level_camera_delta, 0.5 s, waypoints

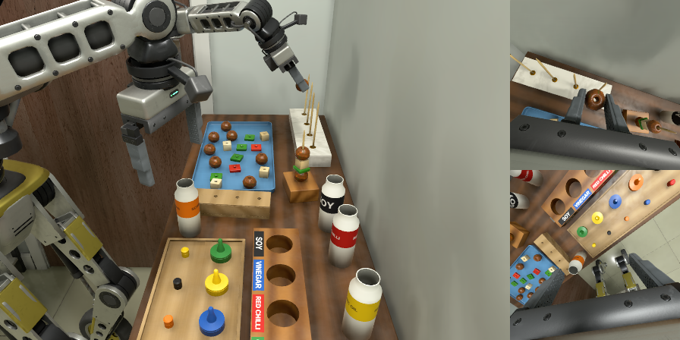R -125 290 505, 3 100 9, -47 9 -88, 110. L 122 339 960, 57 82 6, 10 0 -99, 31. Base. Camera 551, 0 53 85, 100 0 0

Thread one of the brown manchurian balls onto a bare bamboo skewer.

R500500500 L544524482500500500496 B500500500
